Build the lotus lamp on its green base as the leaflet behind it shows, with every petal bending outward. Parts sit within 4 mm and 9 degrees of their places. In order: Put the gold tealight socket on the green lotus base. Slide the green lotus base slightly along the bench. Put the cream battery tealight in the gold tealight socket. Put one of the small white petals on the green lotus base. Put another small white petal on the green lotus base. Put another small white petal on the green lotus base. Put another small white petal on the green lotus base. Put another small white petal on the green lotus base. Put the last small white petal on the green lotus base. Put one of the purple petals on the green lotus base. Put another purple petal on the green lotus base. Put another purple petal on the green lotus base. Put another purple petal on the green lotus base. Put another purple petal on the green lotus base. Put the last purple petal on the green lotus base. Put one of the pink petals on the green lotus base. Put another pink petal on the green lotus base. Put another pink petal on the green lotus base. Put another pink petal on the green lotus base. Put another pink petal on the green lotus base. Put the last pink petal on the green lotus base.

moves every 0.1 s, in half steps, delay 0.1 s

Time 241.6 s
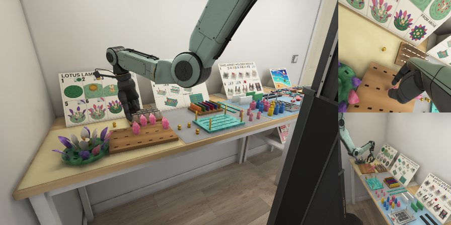C520 R456562412529580447493557582004t520540649i521573651m508552590r486549580e517507371

R517520493504476495500
R511514494
hold
R500502500500500500500
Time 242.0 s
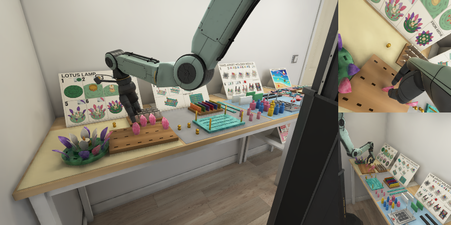C520 R459564411536580452485555582004t520540649i521573651m508552590r486549580e519508369

hold
hold
R505510493
R508520486
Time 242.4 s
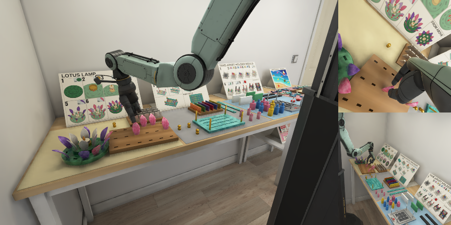C520 R459566411536580452485555582004t520540649i521573651m508552590r486549580e519509369

R512524484
R508522486t499502500i500497500
R504512491t500505500i501494500
R503504496i501493500
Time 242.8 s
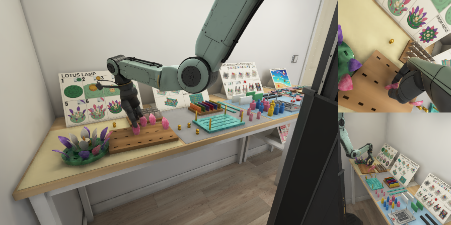C520 R461570408536580452485555582001t519541649i521570651m508552590r486549580e522510366

Rt500505500i501493500
Rt500504500i501494500
Rt500501500i501497499
Rt500505498i501494497m500500499r500500499
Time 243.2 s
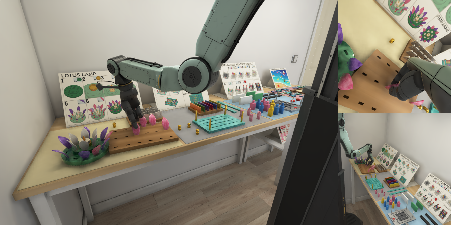C520 R461570408536580452485555582000t520544649i522565651m508552590r486549580e522510366

Rt501509497i501491497m500499496r500500496
R500498500t501511496i501489496
R500486500m500500496r500500496
R498470501m500500496r500500497
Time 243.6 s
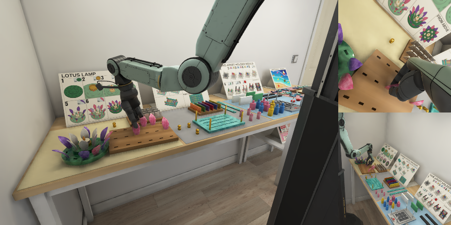C520 R461569408536580452485555582000t520545648i522564650m508551586r487549576e522510366

R491460500501502502500m500500496r500500497
R478454501501504502500m500500496r500501497
R449452503504510503500m500500496r500501497
R422454504505516504500
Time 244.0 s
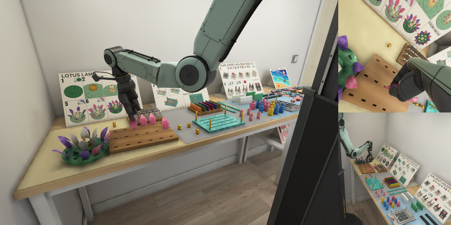C520 R455559408532582452488553584000t520545648i522564650m508552581r486549572e517508368

R402462501504524503500m500500497r500501497
R394472494503532501500
R400492484500534500500m500501498r500501497
R414512476498532501500
